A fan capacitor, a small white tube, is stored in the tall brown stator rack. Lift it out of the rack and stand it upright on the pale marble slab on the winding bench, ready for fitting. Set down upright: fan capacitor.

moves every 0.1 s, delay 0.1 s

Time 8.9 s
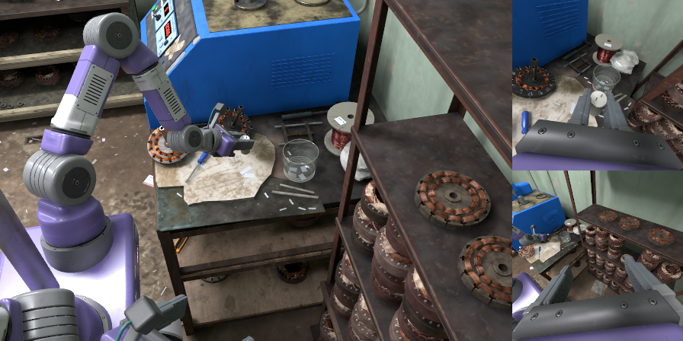C547 R487637316555552565580487442094e385621303 L489741505564554555565500424027e419641485

L462541516500487501500
L466545516500489500500
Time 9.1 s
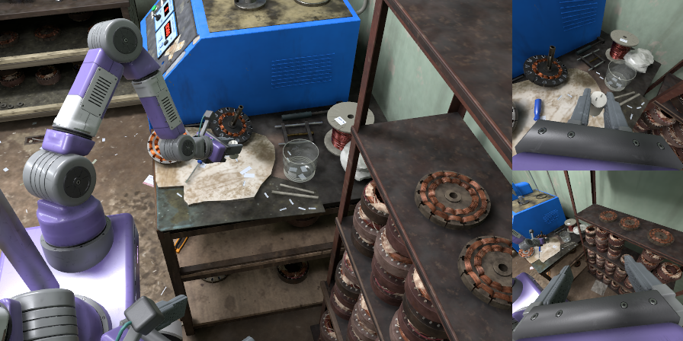C547 R487637316555552565580487442094e385621303 L480749508557555561573500431027e419647489

L472546515500492500500
L479546512500494500500e506543515
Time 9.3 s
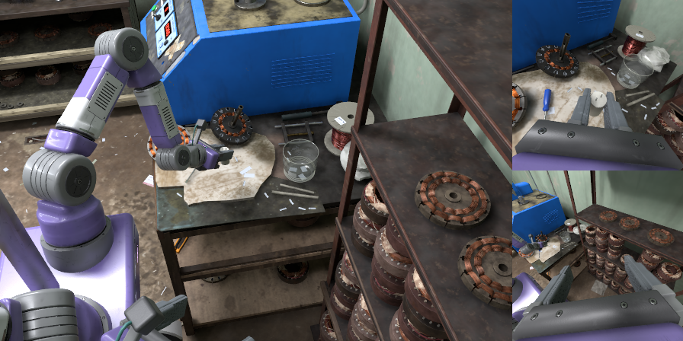C547 R487637316555552565580487442094e385621303 L473759511553555565578500437027e420656493

L487542509500496500500e500543514
L493536506e493540513
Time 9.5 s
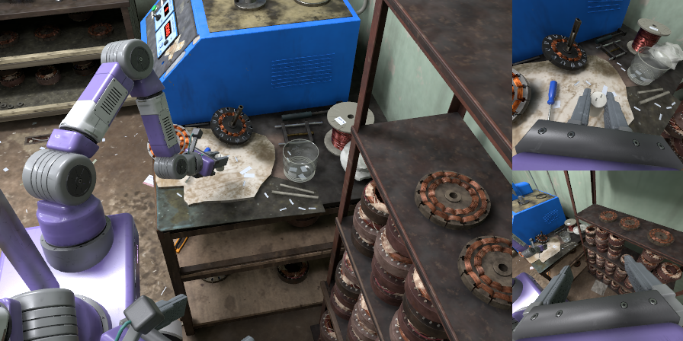C547 R487637316555552565580487442094e385621303 L469768514550555567580500440027e421665497

L496529505
L499521503
